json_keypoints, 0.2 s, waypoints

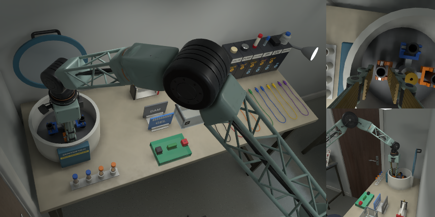R 737 603 966, 0 0 -100, 100 -1 0, 37. Base. Camera 95 651 1997, 50 -36 -79, -39 -91 16
{"arm": {"points": [737.7, 603.0, 1085.6, 708.8, 603.1, 965.7, 765.7, 602.8, 965.4]}, "base": [0.0, 0.0, 0.000]}

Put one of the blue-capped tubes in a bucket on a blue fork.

{"arm": {"points": [737.7, 603.0, 1098.6, 708.8, 603.2, 978.7, 765.7, 602.8, 978.4]}, "base": [0.1, 0.0, 0.000]}
